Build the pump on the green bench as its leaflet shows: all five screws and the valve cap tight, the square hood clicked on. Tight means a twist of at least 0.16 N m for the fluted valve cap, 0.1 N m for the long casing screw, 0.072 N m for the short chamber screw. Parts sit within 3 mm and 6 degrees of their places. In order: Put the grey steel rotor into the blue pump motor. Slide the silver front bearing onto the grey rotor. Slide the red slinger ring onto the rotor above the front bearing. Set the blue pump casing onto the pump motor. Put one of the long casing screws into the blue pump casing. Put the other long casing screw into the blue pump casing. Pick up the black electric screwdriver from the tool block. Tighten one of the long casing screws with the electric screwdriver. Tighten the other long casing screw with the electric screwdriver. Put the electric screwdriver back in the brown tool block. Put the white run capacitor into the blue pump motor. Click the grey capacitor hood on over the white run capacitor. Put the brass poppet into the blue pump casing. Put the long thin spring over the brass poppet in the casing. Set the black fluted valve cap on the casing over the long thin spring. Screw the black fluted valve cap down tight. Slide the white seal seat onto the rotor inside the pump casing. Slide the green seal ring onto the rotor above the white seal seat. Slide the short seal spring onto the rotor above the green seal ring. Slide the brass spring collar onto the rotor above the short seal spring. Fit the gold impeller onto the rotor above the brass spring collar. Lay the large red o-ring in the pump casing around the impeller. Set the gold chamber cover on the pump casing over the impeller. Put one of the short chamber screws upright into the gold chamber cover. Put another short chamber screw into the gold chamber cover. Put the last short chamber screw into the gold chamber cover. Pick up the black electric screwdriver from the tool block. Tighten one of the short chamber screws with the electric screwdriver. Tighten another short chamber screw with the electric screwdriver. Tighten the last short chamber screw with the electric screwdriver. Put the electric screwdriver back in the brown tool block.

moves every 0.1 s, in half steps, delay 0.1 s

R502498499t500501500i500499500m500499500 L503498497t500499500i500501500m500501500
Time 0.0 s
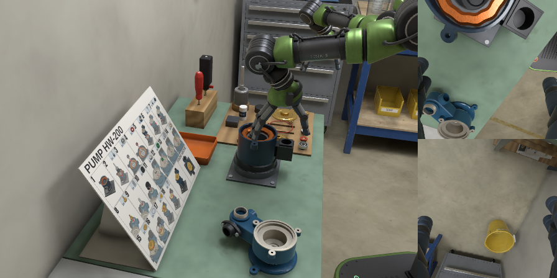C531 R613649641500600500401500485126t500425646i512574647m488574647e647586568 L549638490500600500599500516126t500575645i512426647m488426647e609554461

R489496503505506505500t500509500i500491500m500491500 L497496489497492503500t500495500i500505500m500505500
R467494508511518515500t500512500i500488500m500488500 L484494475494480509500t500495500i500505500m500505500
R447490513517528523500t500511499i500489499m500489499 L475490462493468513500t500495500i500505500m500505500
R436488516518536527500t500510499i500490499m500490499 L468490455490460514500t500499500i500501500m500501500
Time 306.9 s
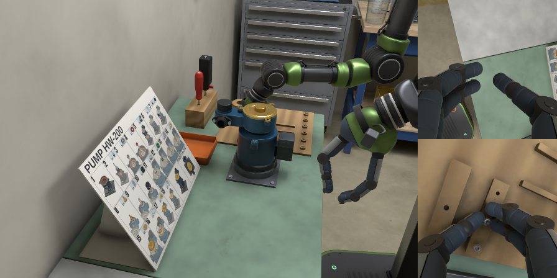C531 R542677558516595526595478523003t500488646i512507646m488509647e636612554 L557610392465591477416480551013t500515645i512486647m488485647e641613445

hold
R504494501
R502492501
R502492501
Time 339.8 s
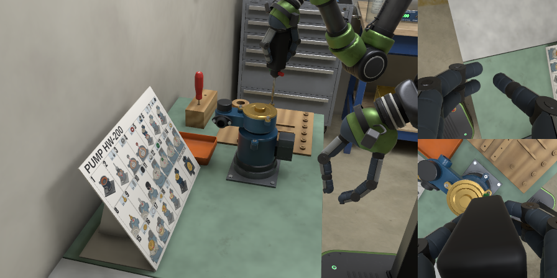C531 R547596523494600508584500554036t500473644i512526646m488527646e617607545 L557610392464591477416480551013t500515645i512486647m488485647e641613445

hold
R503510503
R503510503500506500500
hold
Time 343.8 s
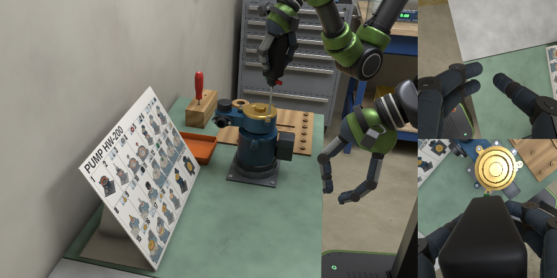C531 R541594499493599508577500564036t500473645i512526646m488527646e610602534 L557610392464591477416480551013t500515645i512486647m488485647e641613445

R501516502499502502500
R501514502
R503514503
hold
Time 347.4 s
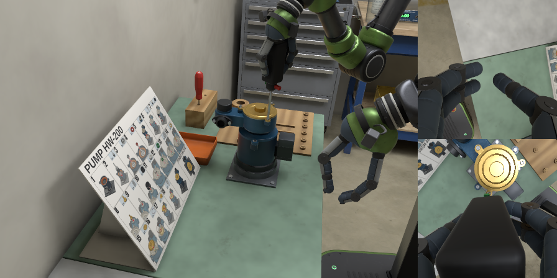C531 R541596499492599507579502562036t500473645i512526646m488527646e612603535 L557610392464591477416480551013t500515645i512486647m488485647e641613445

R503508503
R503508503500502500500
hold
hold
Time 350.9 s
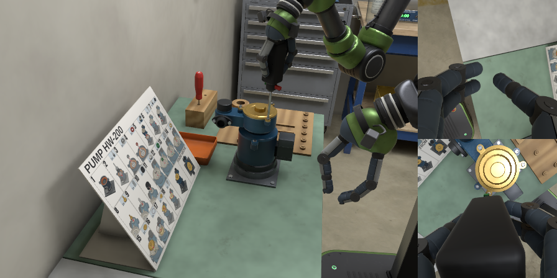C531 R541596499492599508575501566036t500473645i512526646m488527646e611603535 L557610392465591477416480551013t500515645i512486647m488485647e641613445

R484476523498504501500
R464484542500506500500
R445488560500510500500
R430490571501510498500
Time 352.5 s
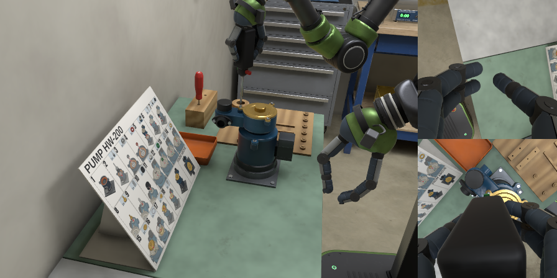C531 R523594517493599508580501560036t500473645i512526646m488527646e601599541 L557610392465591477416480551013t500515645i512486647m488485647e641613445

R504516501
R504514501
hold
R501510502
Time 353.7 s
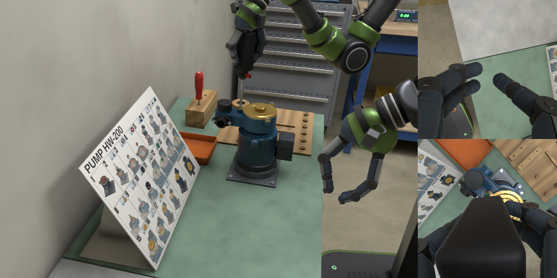C531 R523595516492599508581502559036t500473645i512526646m488527646e602600541 L557610392464591477416480551013t500515645i512486647m488485647e641613445

R503510503
hold
hold
R503510503500502500500
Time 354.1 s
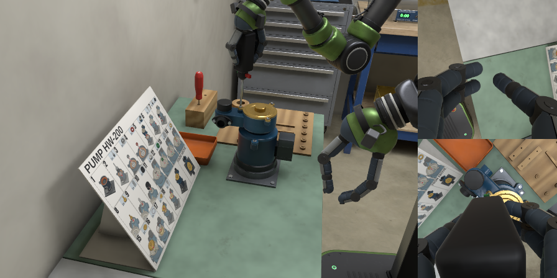C531 R523595516492599508581502559036t500473645i512526646m488527646e602600541 L557610392464591477416480551013t500515645i512486647m488485647e641613445

hold
hold
R504510501
hold
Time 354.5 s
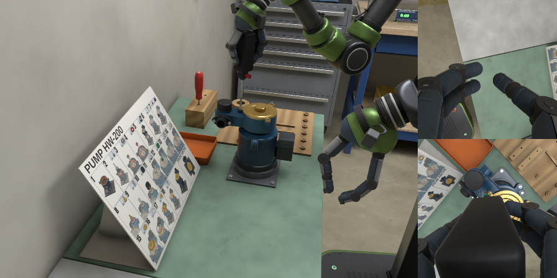C531 R523596517491599509581502558036t500473645i512526646m488527646e602600541 L557610392464591477416480551013t500515645i512486647m488485647e641613445

hold
R503510503
hold
R503510503
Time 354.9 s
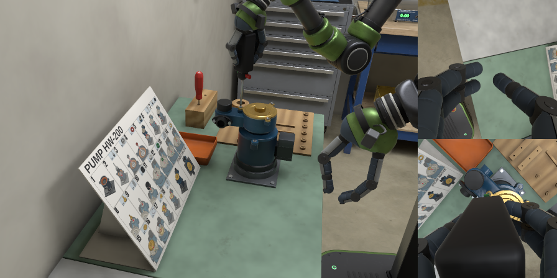C531 R524596516491599509581502558036t500473645i512526646m488527646e603600541 L557610392464591477416480551013t500515645i512486647m488485647e641613445

hold
R503510503499502498500
hold
R503510503
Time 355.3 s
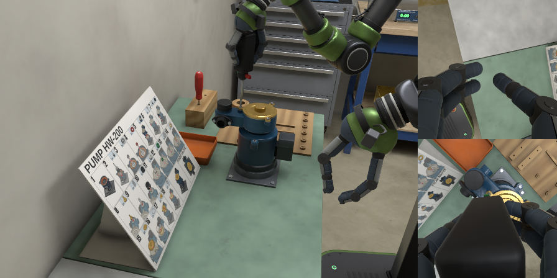C531 R524596517492599508582502558036t500473645i512526646m488527646e603600541 L557610392464591477416480551013t500515645i512486647m488485647e641613445

hold
hold
hold
hold
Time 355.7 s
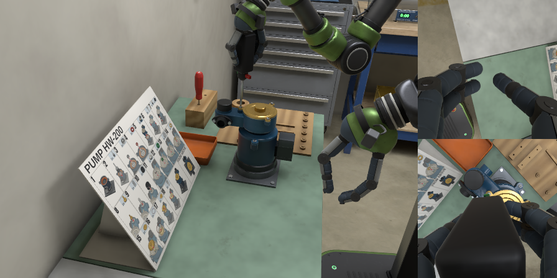C531 R524596517492599508582502558036t500473645i512526646m488527646e603600541 L557610392464591477416480551013t500515645i512486647m488485647e641613445

R503510503
R503510503500502500500
hold
R504510501
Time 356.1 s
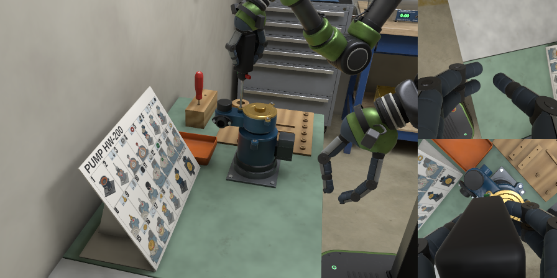C531 R524596517492599508582502557036t500473645i512526646m488527646e603600541 L557610392464591477416480551013t500515645i512486647m488485647e641613445

hold
hold
hold
R501510502
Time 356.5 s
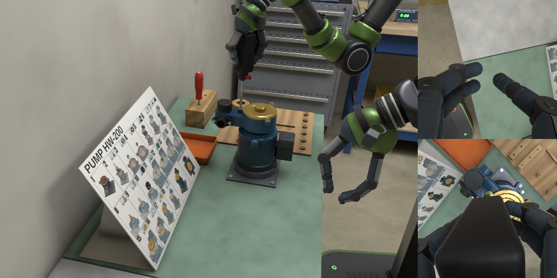C531 R524596516492599508582502557036t500473645i512526646m488527646e603600541 L557610392464591477416480551013t500515645i512486647m488485647e641613445

R501510502501502498500
hold
hold
hold
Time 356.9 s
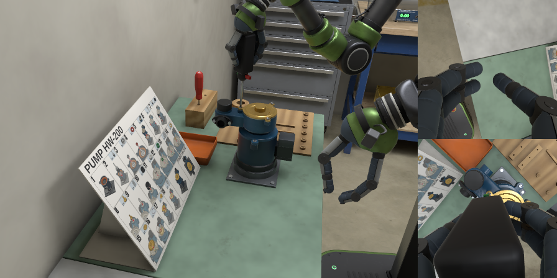C531 R523596516492599508582502558036t500473645i512526646m488527646e603600541 L557610392464591477416480551013t500515645i512486647m488485647e641613445

hold
hold
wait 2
R503510503500506500500
hold
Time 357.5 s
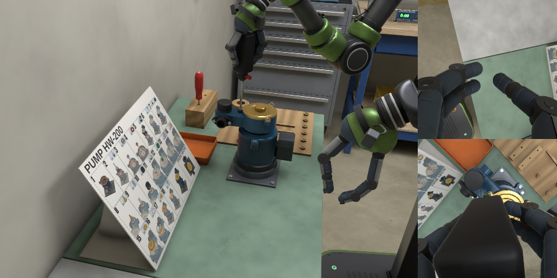C531 R523596516492599508581502558036t500473645i512525646m488527646e603600541 L557610392464591477416480551013t500515645i512486647m488485647e641613445

hold
R503512503
R503510503499506498500
hold
hold
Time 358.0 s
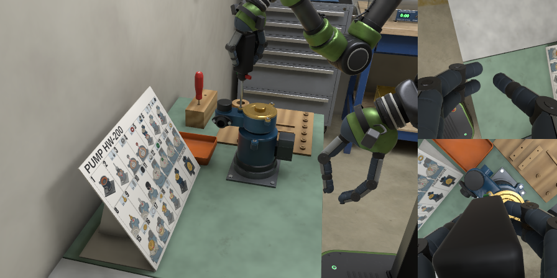C531 R523596516492599508582502558036t500473645i512525646m488527646e603600541 L557610392464591477416480551013t500515645i512486647m488485647e641613445

hold
R503512503500506500500
R503510503
hold
R503510503501506498500
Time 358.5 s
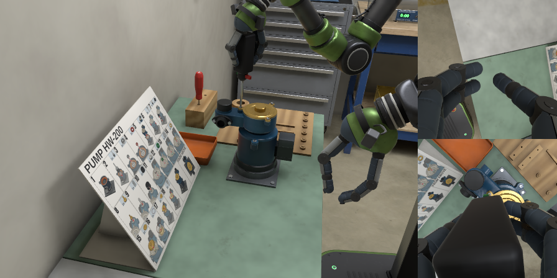C531 R523596516491599508582502557036t500473645i512525646m488527646e603600541 L557610392464591477416480551013t500515645i512486647m488485647e641613445

hold
hold
R503508503501496498500
R503502503500488500500
R503490503500488500500
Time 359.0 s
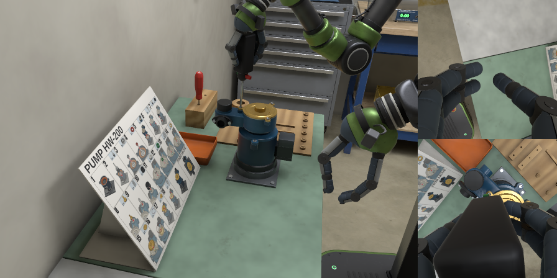C531 R523596516492599509580502560036t500473645i512526646m488527646e603600541 L557610392464591477416480551013t500515645i512486647m488485647e641613445

R503478505
R500470515498496499500
R496464530498496499500
R489474559500492500500
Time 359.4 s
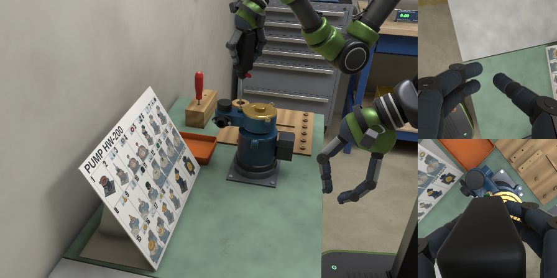C531 R523594517492599508578502563036t500473645i512526646m488527646e600599542 L556610392465591477416480551013t500515645i512486647m488485647e641613445

R480484586500486500500
R474504609501482498500
R471522620501478498500
R469536626500478500500
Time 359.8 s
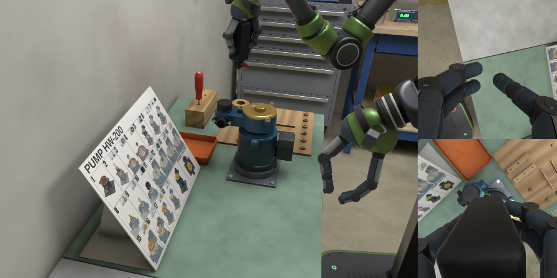C531 R519592532492599507572501569036t500473645i512526646m488527646e597598549 L557610392464591477416480551013t500515645i512486647m488485647e641613445

R469544626500476500500
R469546626500478500500
R470548624500478500500
R469548626500478500500
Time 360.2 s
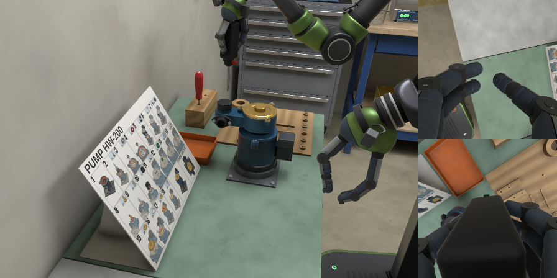C531 R514600553491599506562501578036t500473645i512526646m488527646e597598560 L557610392464591477416480551013t500515645i512486647m488485647e641613445

R467548626502476501500
R467546626502476501500
R468546624502478501500
R470546624500478500500
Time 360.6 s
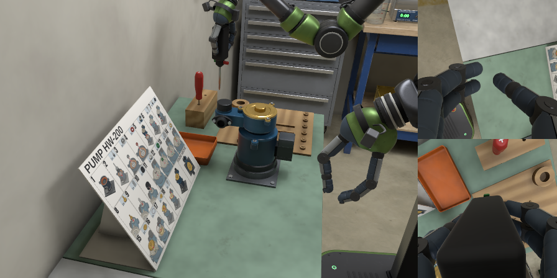C531 R507610577491599505549500587036t500473645i512526646m488527646e595595570 L557610392464591477416480551013t500515645i512486647m488485647e641613445

R470546624499478502500
R470546624499478502500
R471546620502478501500
R475548605502480501500
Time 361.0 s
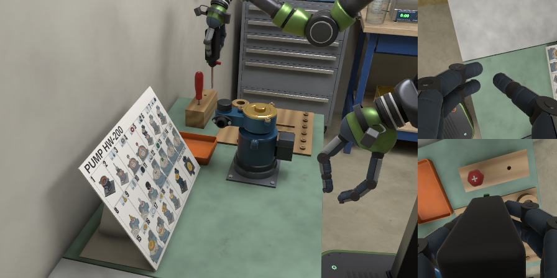C531 R501618598490599503538501593036t500473645i512526646m488527646e590588580 L557610392464591477416480551013t500515645i512486647m488485647e641613445

R480548584502484501500
R488540553
R495530528
R500516508502498501500
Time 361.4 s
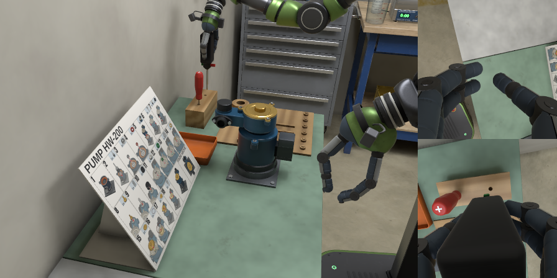C531 R498626609490599503531500595036t500473645i512526646m488527646e586582586 L557610392464591477416480551013t500515645i512486647m488485647e641613445

hold
hold
hold
hold
hold
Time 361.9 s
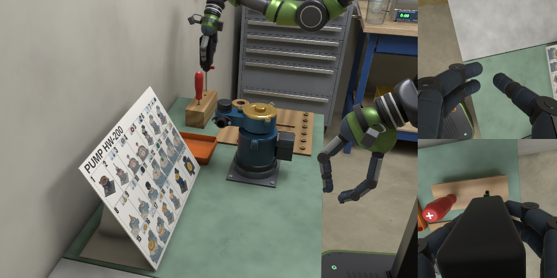C531 R498628610490599504531500595036t500473645i512526646m488527646e586582586 L557610392464591477416480551013t500515645i512486647m488485647e641613445

hold
R503494497
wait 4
R501500498499500502500
R501504498
R500510500498500501500
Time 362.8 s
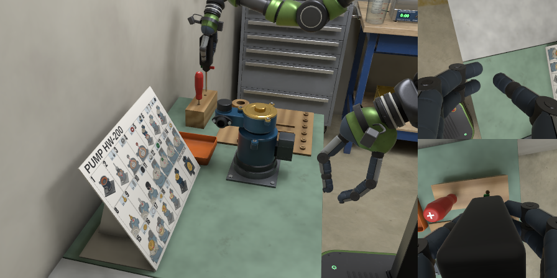C531 R498628610489599503531500595036t500473645i512526646m488527646e586582586 L557610392464591477416480551013t500515645i512486647m488485647e641613445

R500510500
R502510499
R502510499499500502500
R502510499
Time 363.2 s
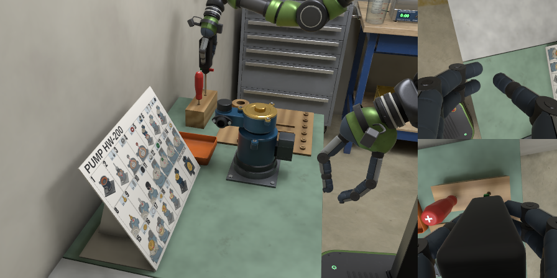C531 R497630610489599502531501595036t500473645i512526646m488527646e586582586 L557610392464591477416480551013t500515645i512486647m488485647e641613445

R502510499
R502510499
hold
hold
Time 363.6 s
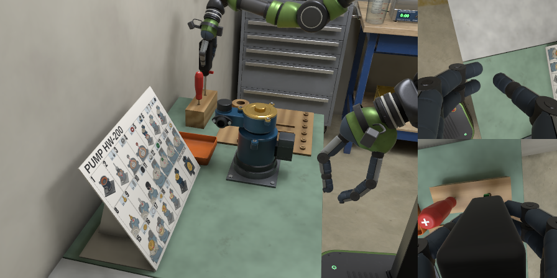C531 R497633610489599502531501595036t500473645i512526646m488527646e586582586 L557610392464591477416480551013t500515645i512486647m488485647e641613445

hold
R502498499
R504508499
R504524499
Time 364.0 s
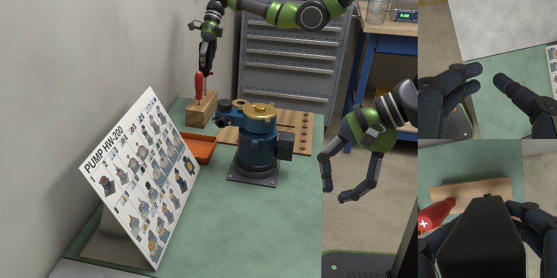C531 R497634610489599502531501595036t500473645i512526646m488527646e587582586 L557610392464591477416480551013t500515645i512486647m488485647e641613445

R504546499i500481493
R502562499
R502560499
R502546499t500516496i500486496m500486497
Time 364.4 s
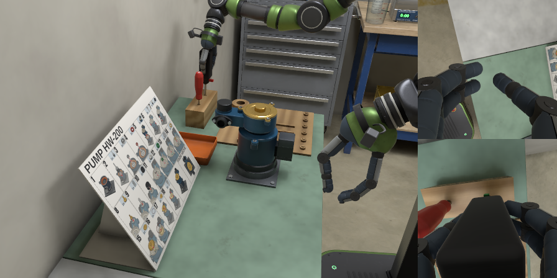C531 R497643610489599502531501595036t500473645i512526646m488527646e586582586 L557610392464591477416480551013t500515645i512486647m488485647e641613445

R502524499t500506499i500495499m500495499
Rt500499500i500501500m500501500
Rt500498500i500502500m500502500
Rt500497500i500503500m500503500
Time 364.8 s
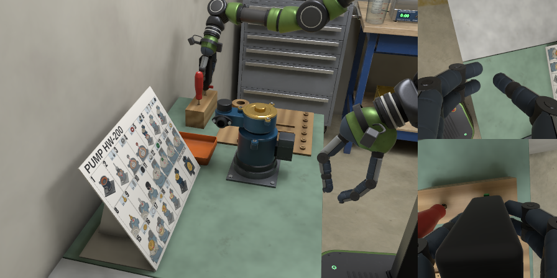C531 R497646610489599502531501595040t500471645i512528646m488528646e586582587 L557610392464591477416480551013t500515645i512486647m488485647e641613445

Rt500497500i500504500m500504500
Rt500495500i500506500m500505500
Rt500495500
Rm500503500
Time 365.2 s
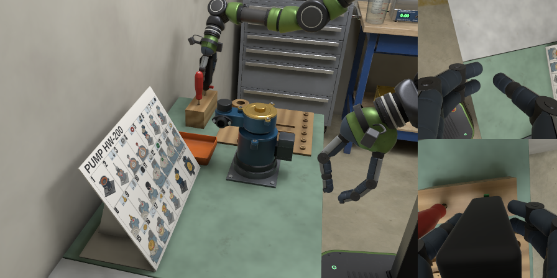C531 R497646610489599502531501595051t500465645i512533646m488533646e586582587 L557610392464591477416480551013t500515645i512486647m488485647e641613445

hold
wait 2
R502484499
R502466501
R502436501
